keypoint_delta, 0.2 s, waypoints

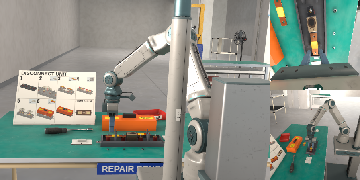R -89 421 1297, -1 100 -1, 8 0 -100, 31. Base. Camera 1339, 1 18 98, 100 -4 0

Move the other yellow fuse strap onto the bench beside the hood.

R499516500501500500501500500 B500500500
